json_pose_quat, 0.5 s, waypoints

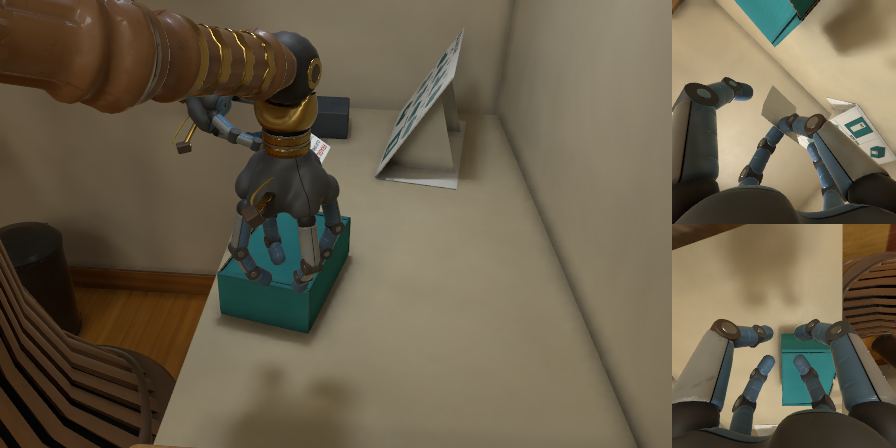R 443 -442 177, 0 0 -100, -14 99 0, 50, tips 0 -35 179, 35 0 179, 0 35 179, -34 0 179. L 537 -42 205, 80 -49 -34, -29 18 -94, 0, tips 0 3 175, 70 0 179, 0 -13 173, -70 0 179. Base. Camera 251 -1121 689, 30 79 -53, 94 -34 3
{"right": {"position": [0.443, -0.442, 0.177], "rotation": [0.001, -0.068, 0.998, -0.001], "gripper": 0.050, "thumb": [0.000, -0.035, 0.179], "index": [0.035, 0.000, 0.179], "middle": [0.000, 0.035, 0.179], "ring": [-0.034, 0.000, 0.179]}, "left": {"position": [0.537, -0.042, 0.205], "rotation": [0.282, -0.398, 0.715, -0.501], "gripper": 0.000, "thumb": [0.000, 0.003, 0.175], "index": [0.070, 0.000, 0.179], "middle": [0.000, -0.013, 0.173], "ring": [-0.070, 0.000, 0.179]}, "base": [0.000, 0.000, 0.000]}

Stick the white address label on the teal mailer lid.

{"right": {"position": [0.444, -0.441, 0.178], "gripper": 0.049, "thumb": [0.000, -0.034, 0.178], "ring": [-0.035, 0.000, 0.179]}, "left": {"position": [0.497, -0.181, 0.193], "rotation": [0.270, -0.383, 0.725, -0.506], "thumb": [0.000, -0.004, 0.171], "index": [0.071, 0.000, 0.179], "middle": [-0.001, -0.007, 0.171]}}
